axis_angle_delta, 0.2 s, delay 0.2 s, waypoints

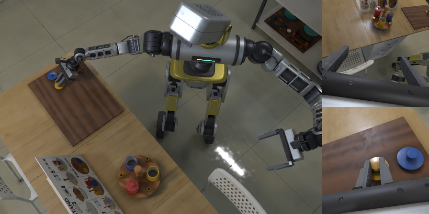R 75 -736 40, 48 -59 -65, -78 -63 0, 17. L 467 248 380, 16 -75 -65, -97 -24 4, 110. Base. Camera 864 -127 1511, -43 -3 -90, -10 99 2

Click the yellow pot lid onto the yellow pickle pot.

right position: 2.7 3.9 2.9; rotation: 0.75 -0.59 0.30 0.8; gripper: 0.0
left position: 0.0 0.0 0.0
base: 0.0 0.0 0.0
